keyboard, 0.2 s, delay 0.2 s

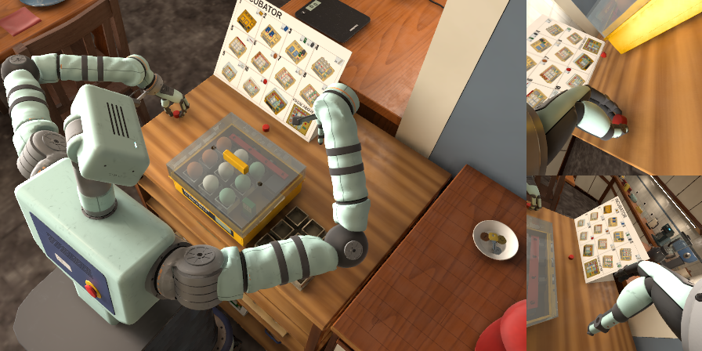R 141 898 733, 0 100 0, 6 0 100, 81, tips 13 -10 103, 17 89 104, 4 89 105. L -270 1140 974, 0 100 0, -100 0 -4, 17, tips 13 -23 105, 18 -53 106, 4 -53 106. Base. Camera 1999, 0 84 55, 100 0 0

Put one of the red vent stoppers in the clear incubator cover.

L> r18 k1 x17 thumb -1 3 0 index 0 -2 1
